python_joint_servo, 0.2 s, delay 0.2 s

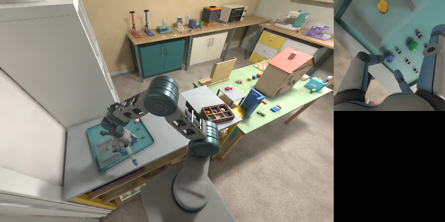R joints 45 -100 32 103 1 45 133, 409 205 869, 0 -1 -100, 19 -98 1, 42, tips 0 -31 158, 124 0 138, 0 30 157, -124 0 138. Torso joints 594. Base. Head -25 49. Camera 11 131 1564, 60 -28 -75, -43 -91 0
arm.servo_j([0.789, -1.746, 0.566, 1.793, 0.014, 0.789, 2.323])
arm.gripper.move(0.042)
arm.move_thumb(0.000, -0.031, 0.158)
arm.move_index(0.124, 0.000, 0.138)
arm.move_middle(0.000, 0.030, 0.157)
arm.move_ring(-0.124, 0.000, 0.138)
torso.move(0.594)
base.move(0.000, 0.000, 0.000)
head.move(-0.439, 0.849)

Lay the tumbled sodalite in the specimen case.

arm.servo_j([0.792, -1.741, 0.583, 1.795, -0.003, 0.761, 2.328])
